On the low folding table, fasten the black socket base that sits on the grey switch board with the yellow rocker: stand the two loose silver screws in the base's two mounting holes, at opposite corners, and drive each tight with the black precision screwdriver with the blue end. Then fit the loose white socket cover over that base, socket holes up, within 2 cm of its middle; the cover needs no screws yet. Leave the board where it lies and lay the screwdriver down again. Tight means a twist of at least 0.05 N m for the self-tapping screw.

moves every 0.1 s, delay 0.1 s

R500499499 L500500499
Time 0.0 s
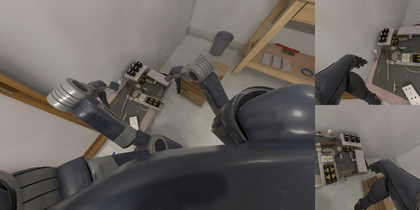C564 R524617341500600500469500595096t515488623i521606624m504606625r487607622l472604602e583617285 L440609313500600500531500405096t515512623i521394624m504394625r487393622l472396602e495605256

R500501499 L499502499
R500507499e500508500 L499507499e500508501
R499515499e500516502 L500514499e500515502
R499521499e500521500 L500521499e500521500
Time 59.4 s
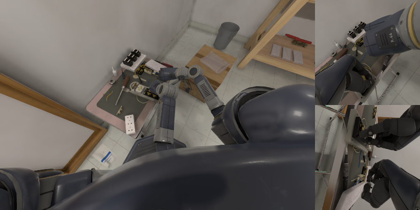C564 R509637374473559576406500466004t517533606i518561608m506543574r490541566l478539559e582619280 L505642343514598516562504421000t515463625i517449625m506456566r490459559l478459554e506600236

L499499498504500496500
L498500498506500493500
L498500498507500491500
L498499498507500493500
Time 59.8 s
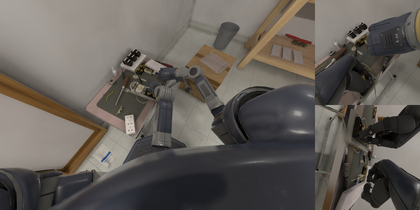C564 R509637374473559576406500466004t517533606i518561608m506543574r490541566l478539559e582619280 L504642343523594523562504422000t515463625i517449625m506456566r490459559l478459554e504603232

L499499499505500495500
hold
hold
hold
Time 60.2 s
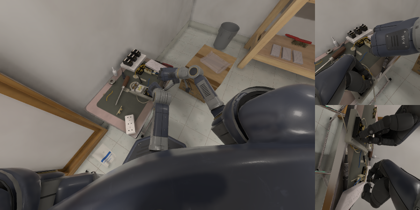C564 R510637374473559576406500466004t517533606i518561608m506543574r490541566l478539559e582619280 L504642343528592527562505422000t515463625i517449625m506456566r490459559l478459554e503605230

R499505500501503500500 L500498499
R498511500501506500500
R497517500502510500500 L500497499
R497521500502513500500 L500496499
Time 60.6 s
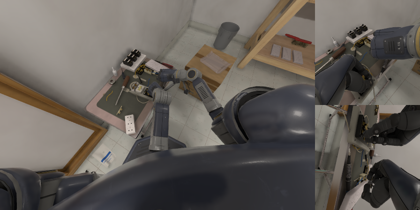C564 R509642375479558579403500475004t517533606i518561608m506543574r490541566l478539559e577622276 L505641343527592527562505422000t515463625i517449625m506456566r490459559l478459554e503605230

R497519500502512501500 L499496500
R497513500502509500500 L499497500
R499507500
R500502500500501500500
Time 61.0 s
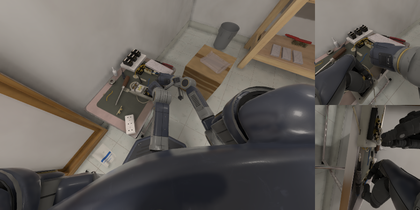C564 R509648375490556582401500488004t517533606i518561608m506543574r490541566l478539559e570626269 L505640343528592527562505422000t515463625i517449625m506456566r490459559l478459554e503604230

hold
hold
R496493498500496500500 L500500499500500499500
R492487497500491500500 L500501499
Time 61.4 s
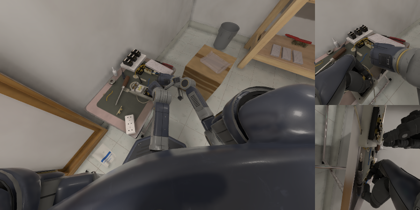C564 R508647375488556582401500486004t517533606i518561608m506543574r490541566l478539559e571625270 L505640343528592527562504422000t515463625i517449625m506456566r490459559l478459554e503604230

R488483497499484499500 L499501499499500499500
R483482496499477499500 L499502499498500499500
R478485496499470499500 L500502499498500499500
R475489496498468500500 L500502499498500499500
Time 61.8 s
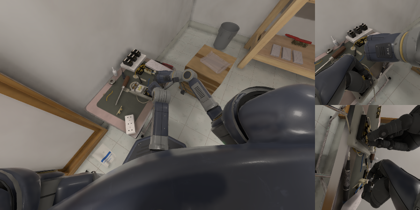C564 R500641373463558573411501454004t517533606i518561608m506543574r490541566l478539559e580617286 L504641343529592525562502422000t515463625i517449625m506456566r490459559l478459554e504604231

R479492497499473500500 L499501499
R485494497500481500500 L499501499
R492496498500490500500 L500500499500500500500
hold
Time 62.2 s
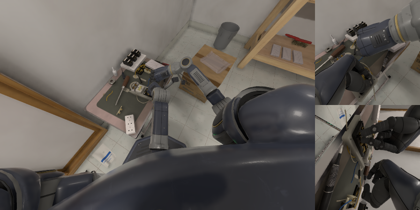C564 R492638372443559557429500429004t517533606i518561608m506543574r490541566l478539559e580611299 L505642343530592524562500422000t515463625i517449625m506456566r490459559l478459554e504603231

hold
R500500499
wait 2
L499500500498500499500
L499501500497500499500
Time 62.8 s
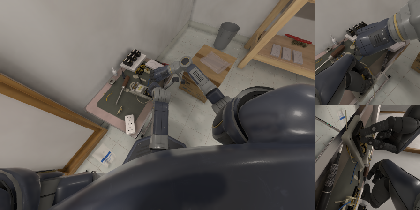C564 R492638372443559557429500429004t517533606i518561608m506543574r490541566l478539559e579611299 L505642343530593523562500422000t515463625i517449625m506456566r490459559l478459554e504603232

L499502500496500499500
L500502500496500498500
L500503500497500499500
L499503500
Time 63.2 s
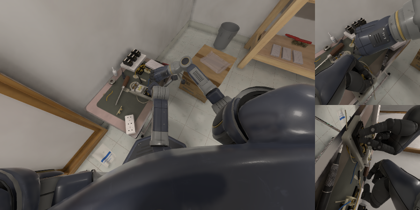C564 R493639372443559557429500429004t517533606i518561608m506543574r490541566l478539559e579611299 L504643343532593518562494422000t515463625i517449625m506456566r490459559l478459554e505601234

L499502500
L500502499
L500501499
hold
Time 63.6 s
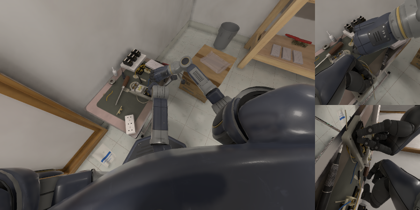C564 R493638372443559557429500429004t517533606i518561608m506543574r490541566l478539559e579611299 L504644343531593518562494422000t515463625i517449625m506456566r490459559l478459554e505601235

hold
Lt501496499i500502500
Lt500499500i500499500
Lt500501500i500498500
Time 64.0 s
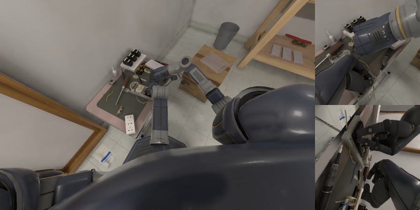C564 R493638372443559557429500429004t517533606i518561608m506543574r490541566l478539559e579611299 L504644343531593518562494422000t515464625i517448626m506456566r490459559l478459554e505601235

Lt500503500i500498501
Lt500504500i499496501
Lt500507500i498489501m500500502r500500502l500501501
Lt500504500i498488500m500501505l501502503
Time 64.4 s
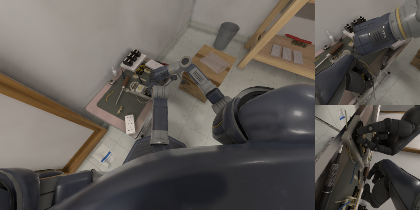C564 R493639372443559557429500429004t517533606i518561608m506543574r490541566l478539559e579611299 L504644343531593518562494422002t515468625i517447625m506456567r490459560l478459554e505601235

Lt500500499i498487500m500500505l500501504
Lt500497500i498489500m500500502r500500502l501501504
Lt500497500m500500502r500500502l500500502
Li500501500m500500502r500500502l501500501
